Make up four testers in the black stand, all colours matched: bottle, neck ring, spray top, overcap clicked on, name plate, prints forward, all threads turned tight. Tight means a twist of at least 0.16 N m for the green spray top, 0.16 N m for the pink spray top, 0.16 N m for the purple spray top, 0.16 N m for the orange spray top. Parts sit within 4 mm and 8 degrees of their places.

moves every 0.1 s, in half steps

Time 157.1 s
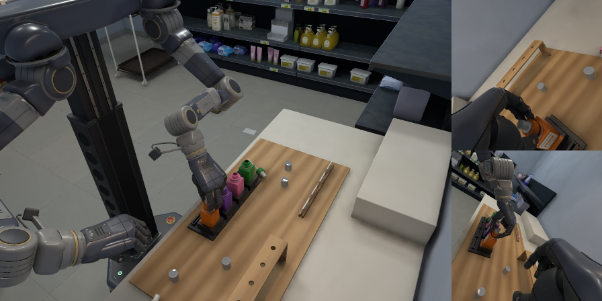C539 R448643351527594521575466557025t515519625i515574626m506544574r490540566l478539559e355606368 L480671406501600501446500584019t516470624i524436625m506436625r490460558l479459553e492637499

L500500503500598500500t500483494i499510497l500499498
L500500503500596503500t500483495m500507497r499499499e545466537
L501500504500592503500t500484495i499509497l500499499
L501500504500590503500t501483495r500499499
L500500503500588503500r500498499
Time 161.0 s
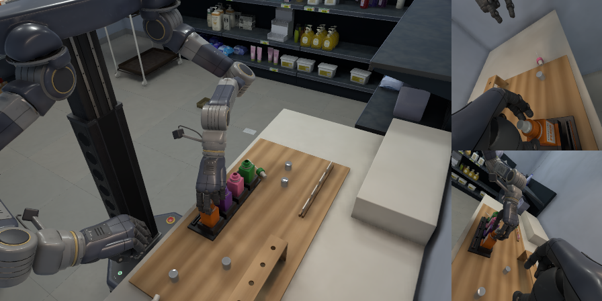C539 R448643351527594521575466557025t515519625i515574626m506544574r490540566l478539559e355606368 L480671406500600501507499600033t515478624i524429626m506429625r490460566l479461560e502629507

L499500501499406499500
L499498501500402497500
L500498503501402499500e458516437
L500500503501402499500
L503500503501402499500
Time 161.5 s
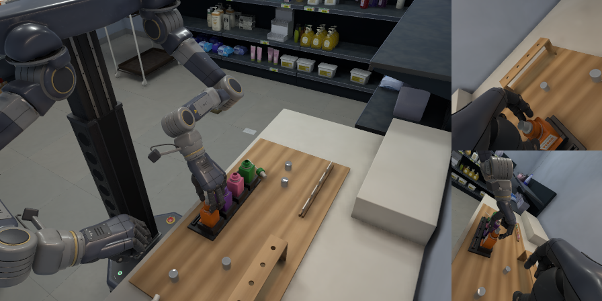C539 R448643351527594521575466557025t515519625i515574626m506544574r490540566l478539559e355606368 L479670406500600500432500573033t515478624i524429626m506429625r490460566l479461560e491636495

L501502504501402499500e451490416
L499500504501402499500t500499500i499502500
L499498504501414499500t500496500m500501500
L497500506503434500500t501491498i499504499m500504499r500500498l500499498
L499500504503460500500t500495500i500505500m500505500r499500500l500499500
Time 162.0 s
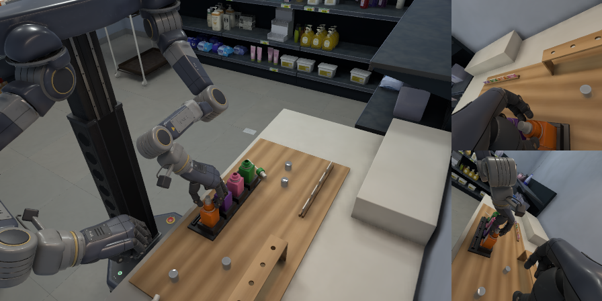C539 R448643351527594521575466557025t515519625i515574626m506544574r490540566l478539559e355606368 L480671406500600500400500491028t515474624i523431625m506431625r490460566l479461559e479633476

Lt500496500r500500501
L499498504500498500500t499503501i500499501m501504501r500500501l500500501
Lt500501500i500501500m501502500
Lt501487497i499507498m500505498r500500498l500500499
Lt502476492i499513496m499509495r500500497l500500497
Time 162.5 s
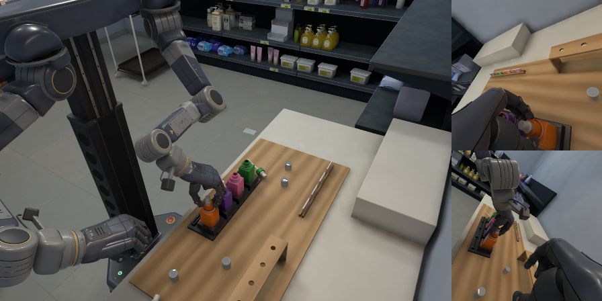C539 R448643351527594521575466557025t515519625i515574626m506544574r490540566l478539559e355606368 L479671407500600501401500484022t515472624i523434625m507436625r490460566l479461560e478633475

Lt501483495i499509497m499506497r500500497l501500497
L500498503t501483495i499509497m500507497r500500497
L500498503500512500500t502483494i498510497m500508497r500500497l501499498
L500498503500532500500t502482494r500500497l500500498e522502520
L501500504500558500500r500500497l500500498
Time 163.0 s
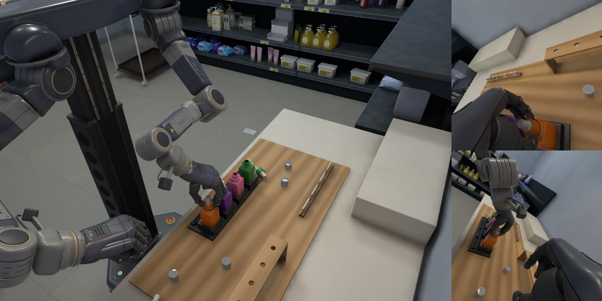C539 R448643351527594521575466557025t515519625i515574626m506544574r490540566l478539559e355606368 L479671406500600501400500496019t516470624i523435625m506436624r490460561l479460555e480633477

L501500504500582500500t501482494r500500497l500500498
L499500504500594500500i499511497l500499498e552512572
L499500504499596501500t500480493i499512496m500509496r500499498l500499498
L500500503499596501500t501478492i499513496m500510496r500499498l500499498e548500574
L499500501500596500500t501477492
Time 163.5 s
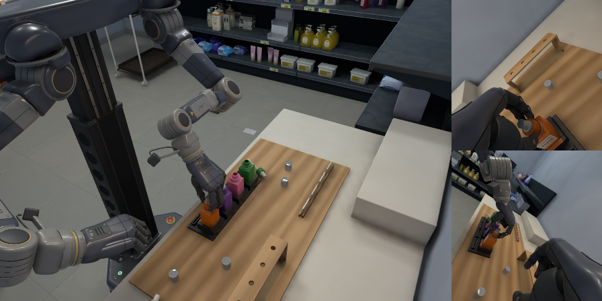C539 R448643351527594521575466557025t515519625i515574626m506544574r490540566l478539559e355606368 L480671407500600501431500573019t516470624i524435625m506436624r490459558l478459552e493636497

L499498501500598500500t501477491i498513496r500499499l500499499
L499500504500598503500e545470546
L500500503500594503500
L500500503500590503500t500479492r499499499
L500500503500588503500
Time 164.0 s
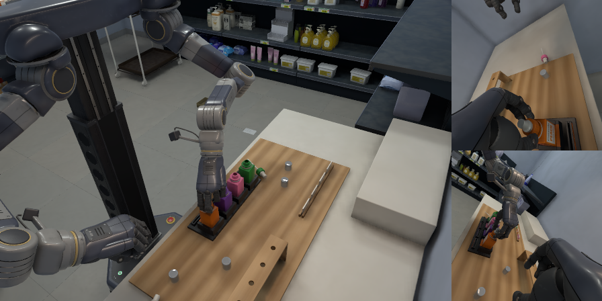C539 R448643351527594521575466557025t515519625i515574626m506544574r490540566l478539559e355606368 L479671407501600501515499599019t516470623i524435625m506436624r490458556l478458551e503628507

L500498503500586500500
L500498503500586500500t501479493i498512497m499509497r500499500
L501500501501590501500
L501500501501596501500
L500498503499598501500t500480493i498511496m500508497
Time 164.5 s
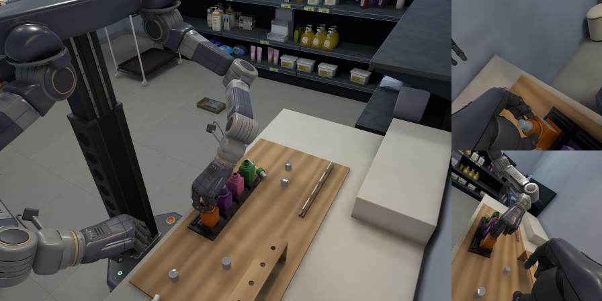C539 R448643351527594521575466557025t515519625i515574626m506544574r490540566l478539559e355606368 L480671406501600501584499554019t515470624i524435625m505436624r490457556l478458551e504620494

L500498503499592501500t500481494e471454408
L499498501500574500500t500482494
L499498504499554499500t498482494m501506498
L497498506499528499500
L500498506t493480493i499512496
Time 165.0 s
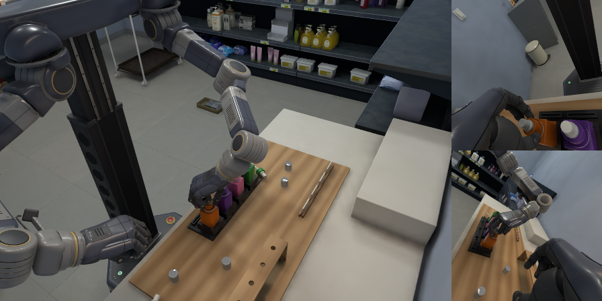C539 R448643351527594521575466557025t515519625i515574626m506544574r490540566l478539559e355606368 L479671406500600499600500497018t520470624i523435625m506438624r490457556l478458551e498612477

L500498506
L500498506500502500500
hold
Lt491480493
Lt495486496i499509498m500504499
Lt498496499i500503499m500501499
